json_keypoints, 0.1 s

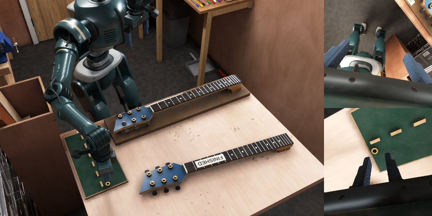R 513 -568 1032, -1 0 -100, -78 63 1, 29. L 284 -52 1245, 0 0 -100, 0 -100 0, 110. Base. Camera 1033 -986 2036, -38 58 -72, 83 56 0
{"right": {"points": [514.4, -568.5, 1151.6, 532.2, -583.4, 1031.4, 494.5, -552.7, 1031.8]}, "left": {"points": [284.3, -51.5, 1364.6, 284.5, -116.6, 1244.7, 284.2, 13.4, 1244.6]}, "base": [0.0, 0.0, 0.000]}

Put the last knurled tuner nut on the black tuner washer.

{"right": {"points": [518.4, -573.0, 1128.8, 537.1, -588.0, 1008.7, 497.6, -559.6, 1008.9]}, "left": {"points": [284.2, -51.6, 1364.6, 284.4, -116.7, 1244.7, 284.1, 13.3, 1244.6]}, "base": [0.2, 0.1, 0.000]}
